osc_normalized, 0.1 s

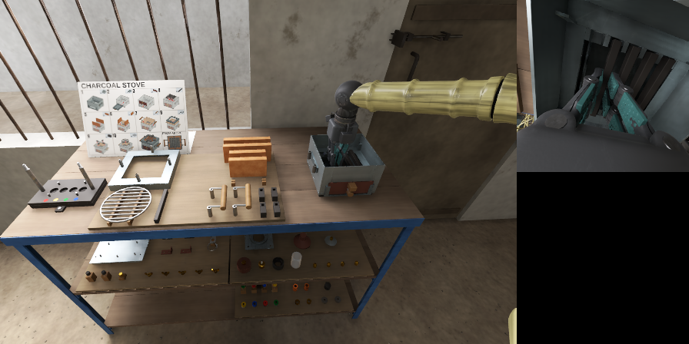R 795 -389 93, 0 0 -100, -9 -100 0, 12. Base. Head -9 39. Camera 135 -14 618, 76 -12 -64, -15 -99 0

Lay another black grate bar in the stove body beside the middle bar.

[0.000, 0.000, 0.000, 0.000, 0.000, 0.000, 0.61, 0.000, 0.000, 0.000, 0.000, 0.000]
